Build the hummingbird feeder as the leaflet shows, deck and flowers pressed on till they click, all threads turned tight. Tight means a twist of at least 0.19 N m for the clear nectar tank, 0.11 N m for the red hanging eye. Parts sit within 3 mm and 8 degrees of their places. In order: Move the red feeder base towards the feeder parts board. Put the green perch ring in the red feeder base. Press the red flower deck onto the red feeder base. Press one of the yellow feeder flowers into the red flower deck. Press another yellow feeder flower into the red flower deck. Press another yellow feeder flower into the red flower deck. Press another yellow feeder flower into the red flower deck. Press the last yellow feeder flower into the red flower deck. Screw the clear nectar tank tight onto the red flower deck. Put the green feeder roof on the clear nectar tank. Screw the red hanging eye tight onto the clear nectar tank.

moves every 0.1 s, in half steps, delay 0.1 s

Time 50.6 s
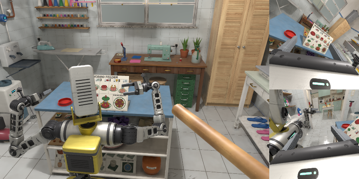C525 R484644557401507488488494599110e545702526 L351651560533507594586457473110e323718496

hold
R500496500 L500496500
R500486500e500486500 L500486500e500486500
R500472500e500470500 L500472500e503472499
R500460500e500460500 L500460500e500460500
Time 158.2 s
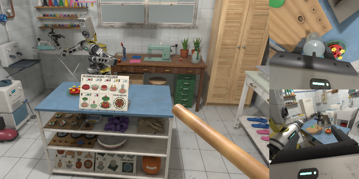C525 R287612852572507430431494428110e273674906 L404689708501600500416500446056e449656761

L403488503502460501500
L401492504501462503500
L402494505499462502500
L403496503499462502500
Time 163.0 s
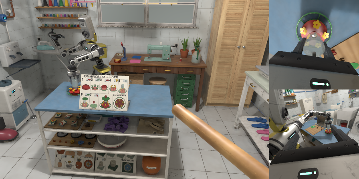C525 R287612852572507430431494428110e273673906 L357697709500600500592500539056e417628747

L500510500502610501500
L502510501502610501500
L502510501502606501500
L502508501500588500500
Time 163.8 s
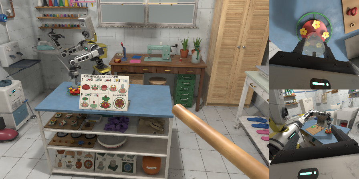C525 R287612852572507430431494428110e273674906 L357697709500600500569500427057e416627747

hold
hold
hold
hold
L500500500500456500500e503506499
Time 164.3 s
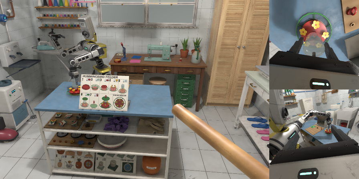C525 R287612852572507430431494428110e273673906 L358697709500600500568500427070e417627747

L500500500500412500500
L500502500500398500500
L498500499500398500500
L500500500502398501500
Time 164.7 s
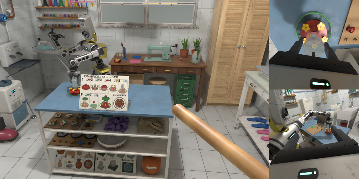C525 R287612852572507430431494428110e273673906 L358697709500600500596500471070e417627747

L500500500500398500500
L500500500500398500500e500498500
L500500500500398500500
L500502500500398500500
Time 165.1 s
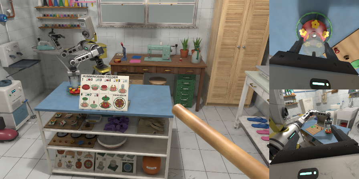C525 R287612852572507430431494428110e273673906 L357697709500600500589500546070e416626747

L498500499500398500500
L500500500500398500500
L500498500500398500500e502500501
L500500500500398500500
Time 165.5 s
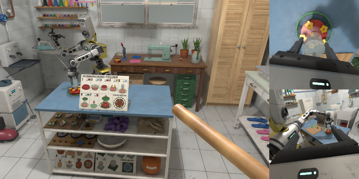C525 R287612852572507430431494428110e274673906 L357697709500600500530500595070e416624748

L501502498500398500500
L500500500500398500500
L500500500500398500500
L500500500500398500500
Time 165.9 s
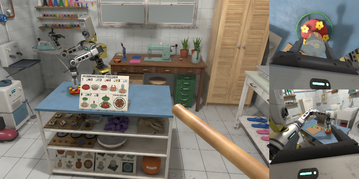C525 R287612852572507431431494428110e273673906 L358697709500600500454500589070e415623748

L500500500500398500500
L500498500500398500500
L500500500500398500500e495492502
L500500500500396500500
